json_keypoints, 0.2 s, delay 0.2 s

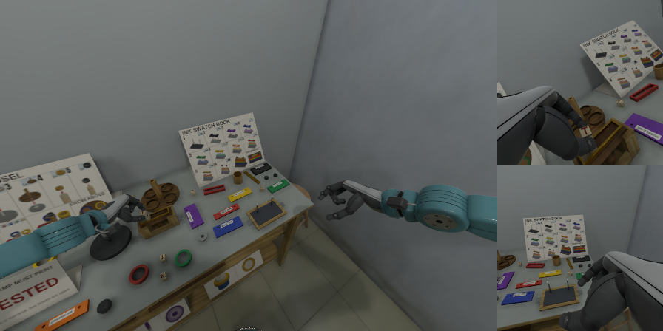R 408 -235 249, 0 67 -74, 100 0 -1, 34, tips 15 13 125, 15 80 125, 6 44 74. L 470 369 144, 30 -28 -91, -94 -23 -24, 9, tips 16 -28 124, 16 -59 126, 7 -45 62. Base. Camera 123 -2 653, 76 -2 -65, -2 -100 0
{"right": {"points": [408.4, -315.7, 337.9, 381.3, -235.4, 248.8, 435.3, -235.6, 248.5], "thumb": [15.4, 12.8, 124.6], "index": [15.1, 80.0, 125.1], "middle": [6.5, 43.8, 74.3]}, "left": {"points": [434.1, 403.0, 253.5, 456.2, 366.1, 140.5, 483.8, 372.9, 147.5], "thumb": [15.5, -28.0, 124.4], "index": [15.5, -59.5, 125.9], "middle": [6.8, -45.2, 62.3]}, "base": [0.0, 0.0, 0.000]}

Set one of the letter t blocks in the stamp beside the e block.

{"right": {"points": [408.5, -315.5, 338.1, 381.4, -235.2, 249.0, 435.5, -235.4, 248.7], "thumb": [15.5, 12.6, 124.6], "index": [15.1, 80.4, 125.5], "middle": [6.5, 43.7, 74.0]}, "left": {"points": [437.9, 401.2, 239.5, 480.9, 358.0, 135.7, 497.8, 367.2, 140.8], "thumb": [17.0, -42.2, 120.5], "index": [17.8, -45.7, 121.5], "middle": [6.7, -45.1, 62.1]}, "base": [0.2, 0.1, 0.000]}
